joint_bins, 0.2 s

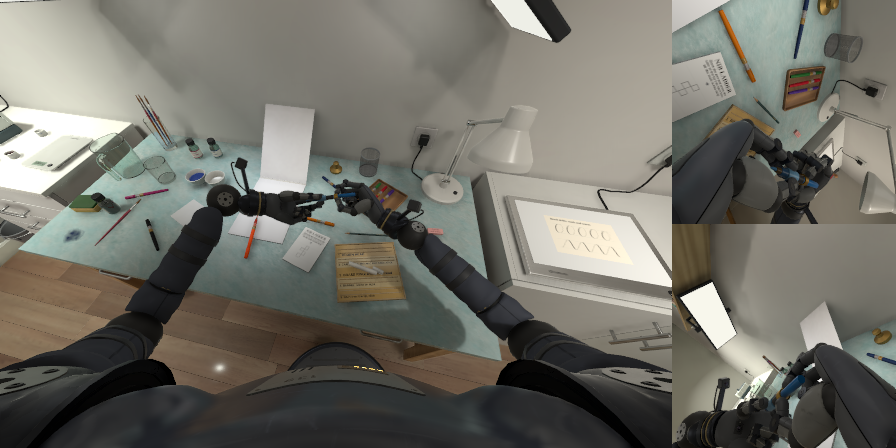R joints 17 30 -41 100 132 -15 -9, 511 8 259, -3 100 5, 100 3 9, 4, tips 18 33 106, 18 59 108, 6 45 63, -10 43 56, -21 39 53. L joints 19 30 -23 103 85 -63 106, 510 47 252, 3 -98 17, -34 15 93, 5, tips 15 -33 124, 24 -53 126, 6 -54 125, -10 -40 61, -20 -36 57. Torso joints 750. Base. Head 0 55. Camera 122 0 700, 57 0 -82, 0 -100 0

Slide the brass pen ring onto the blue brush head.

129 128 127 128 127 129 129 1 128 128 128 128 128 128 128 128 128 128 128 128 128 128 128 128 128 128 128 128 128 128 0 128 128 128 128 128 128 128 128 128 128 128 128 128 128 128 128 128 128 128 128 128
